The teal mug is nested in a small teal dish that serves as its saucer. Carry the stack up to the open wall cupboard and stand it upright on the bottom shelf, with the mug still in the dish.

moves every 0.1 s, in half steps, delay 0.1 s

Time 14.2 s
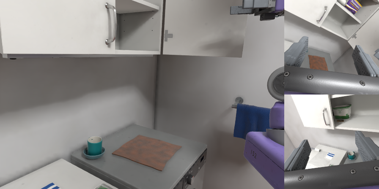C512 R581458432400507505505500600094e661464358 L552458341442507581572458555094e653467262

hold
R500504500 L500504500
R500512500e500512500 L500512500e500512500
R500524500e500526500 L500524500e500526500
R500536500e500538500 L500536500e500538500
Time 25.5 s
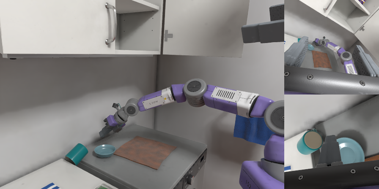C512 R452604486432571519558537572000e560540455 L552484341442507581572458556094e654495263

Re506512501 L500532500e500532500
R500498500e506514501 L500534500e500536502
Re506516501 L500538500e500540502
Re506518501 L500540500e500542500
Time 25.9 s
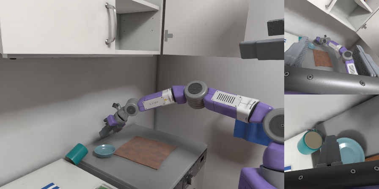C512 R452604486432571518558537572000e561543455 L552492341442507581572458555094e654503263

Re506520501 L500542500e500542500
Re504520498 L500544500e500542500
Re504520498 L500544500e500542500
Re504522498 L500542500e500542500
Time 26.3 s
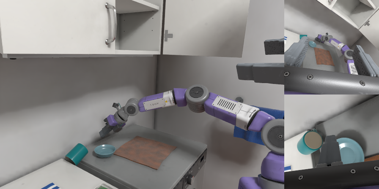C512 R452604486432571518558537572000e563547455 L552501341442507581572458555094e654512263

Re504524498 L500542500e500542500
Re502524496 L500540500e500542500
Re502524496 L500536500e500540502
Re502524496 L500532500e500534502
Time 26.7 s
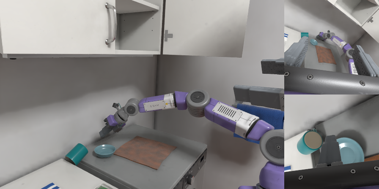C512 R452604486432571518558537572000e563552454 L552510341442507581572458555094e654521263

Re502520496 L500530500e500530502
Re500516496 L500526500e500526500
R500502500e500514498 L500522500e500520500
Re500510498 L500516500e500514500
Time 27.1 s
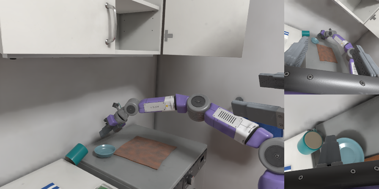C512 R452604486432571519558537572000e564556454 L552516341442507581572458555094e654527263

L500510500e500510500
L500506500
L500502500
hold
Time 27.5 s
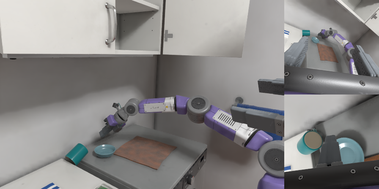C512 R452604486432571518558537572000e564557454 L552518341442507581572458555094e654528263

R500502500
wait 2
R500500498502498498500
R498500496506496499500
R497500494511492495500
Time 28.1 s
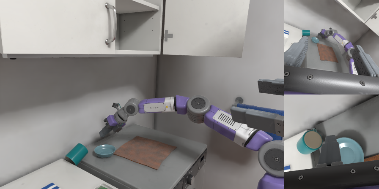C512 R452604485432571519558535574000e563557453 L552518341442507581572458555094e654528263

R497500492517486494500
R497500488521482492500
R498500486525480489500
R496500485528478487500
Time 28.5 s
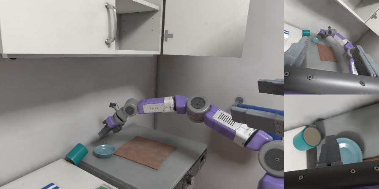C512 R451604483434572522549520585000e562556452 L552518341442507581572458556094e654528263

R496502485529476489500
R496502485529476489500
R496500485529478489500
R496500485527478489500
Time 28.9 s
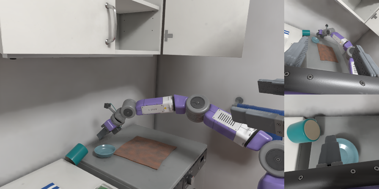C512 R450605480436572526535496594000e561554449 L552518341442507581572458556094e654528263

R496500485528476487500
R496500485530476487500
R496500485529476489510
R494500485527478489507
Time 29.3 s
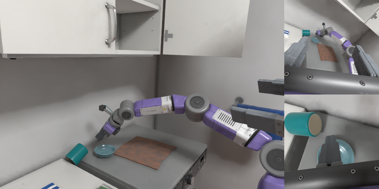C512 R449604476437572530516474595000e560553447 L552518341442507581572458555094e654528263

R496502485528478487513
R494502485530478487500
R494500485529476489514
R494500485527476489500
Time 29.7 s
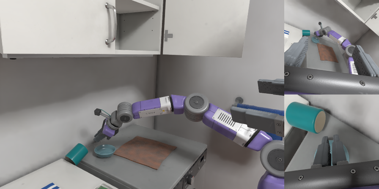C512 R448605473438570535497453588004e558552445 L552518341442507581572458555094e654528263

R496500485527478489532
R494502485529478489500
R494500485529476489527
R494502485528476487500
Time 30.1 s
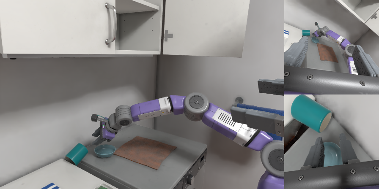C512 R447605470437567539478436574047e557551442 L552518341442507581572458555094e654528263

R491502487528478487511
R492504485529478489500
R492502485529476489511
R491502487527476489500
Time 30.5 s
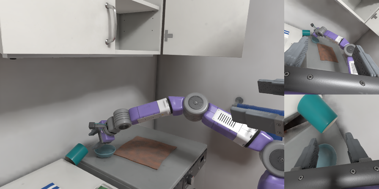C512 R445605467436564542461425553069e556551440 L552518341442507581572458555094e654528263

R491504487527478489508
R491506487530478487500
R489506489530476487500
R489508491527476489500
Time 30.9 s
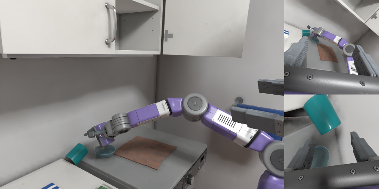C512 R443606464434560544447420528077e554551438 L552518341442507581572458555094e654528263

R489510495527478489500
R490510497525482491500
R492508499519484492503
R496506500513488493500
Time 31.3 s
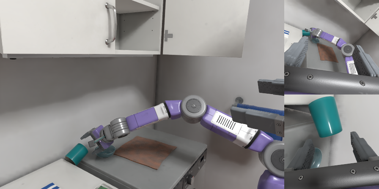C512 R441608463431557545438421506077e553553437 L552518341442507581572458555094e654528263

R498504502508492497500
hold
hold
hold
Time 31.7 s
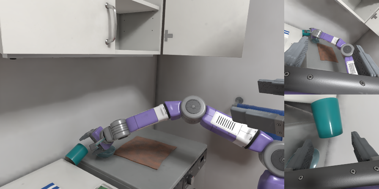C512 R441609464431556545437422500080e553553437 L552518341442507581572458555094e654528263

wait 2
R493506505502502500496
R487514511506502499500
R476526517508502499500
R469530523510504501500
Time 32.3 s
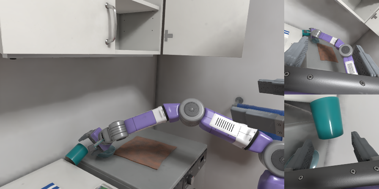C512 R438612466431555548437423498080e550558435 L552518341442507581572458556094e654528263

R471528523
R476520517
R480514514
R483512510
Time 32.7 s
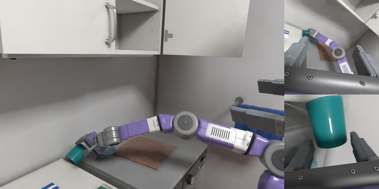C512 R432616470432553550437422497076e545570431 L552518341442507581572458556094e654528263

R485510510
R489510509
hold
R498502502
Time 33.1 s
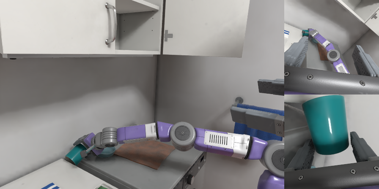C512 R430618471432553550437422497076e543578427 L552518341442507581572458556094e654528263

hold
R500502500500500500460
R500502500500500500460
R500500500500500500460
